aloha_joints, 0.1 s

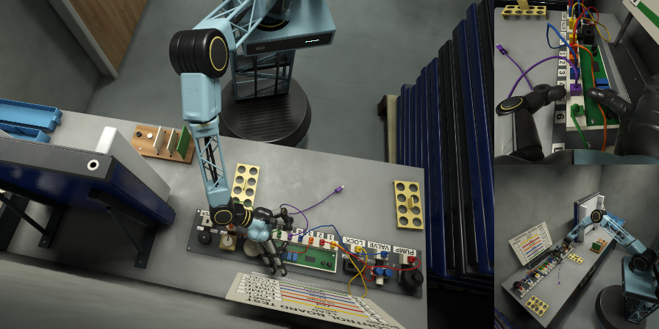R joints 35 66 21 83 54 49 -45, 865 -68 63, 36 76 -54, 91 -41 2, 34, tips 0 -30 158, 30 125 157, 0 28 160, -30 125 157. Torso joints 465. Base. Camera 993 -209 1140, -36 3 -93, 15 99 -3
[0.616, 1.146, 0.372, 1.443, 0.947, 0.861, -0.781, 0.22, 0.000, -0.030, 0.158, 0.030, 0.125, 0.157, 0.000, 0.028, 0.160, -0.030, 0.125, 0.157, 0.465, 0.000, 0.000, 0.000]

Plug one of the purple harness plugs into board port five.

[0.623, 1.150, 0.374, 1.438, 0.945, 0.874, -0.783, 0.22, 0.000, -0.029, 0.158, 0.030, 0.125, 0.156, 0.000, 0.029, 0.160, -0.030, 0.125, 0.156, 0.465, 0.000, 0.000, 0.000]
